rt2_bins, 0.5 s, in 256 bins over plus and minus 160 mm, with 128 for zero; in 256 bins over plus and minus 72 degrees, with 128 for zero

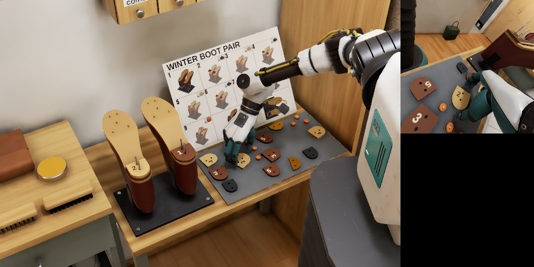R 228 -535 783, 0 0 -100, 70 71 0, 64, tips 15 8 125, 24 86 126, 6 86 125, -10 40 66, -21 39 59. Base. Camera 368 581 1912, -1 -73 -68, -100 6 -4

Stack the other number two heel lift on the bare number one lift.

0 128 128 124 128 128 128 87 128 128 128 128 128 128 128 128 128 128 128 128 128 128 128 128 128 128
